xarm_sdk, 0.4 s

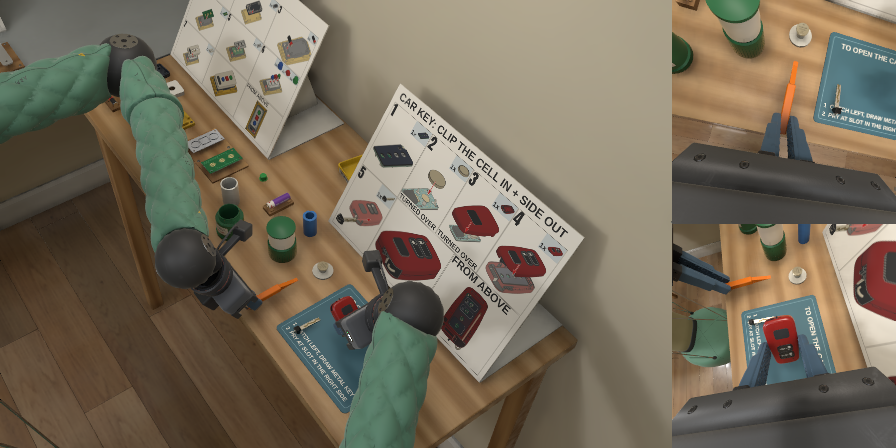R 757 -186 74, -10 58 -81, 99 17 0, 39. L 631 -53 38, 46 9 -88, 19 -98 0, 11. Base. Camera 423 -793 1116, 29 58 -76, 90 -43 1
right.set_servo_cartesian([756.7, -186.0, 74.3, -179.8, -36.3, 99.8])
right.set_gripper_position(303)
left.set_servo_cartesian([631.2, -52.5, 38.1, -179.8, -27.9, 10.8])
left.set_gripper_position(83)
base.move(0.0, 0.0, 0.0)

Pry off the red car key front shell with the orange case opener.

right.set_servo_cartesian([756.0, -177.6, 45.6, -179.8, -4.3, 100.3])
right.set_gripper_position(243)
left.set_servo_cartesian([610.1, -140.9, 49.2, -179.7, -27.8, 10.3])
left.set_gripper_position(56)
base.move(-0.1, 0.0, 0.0)
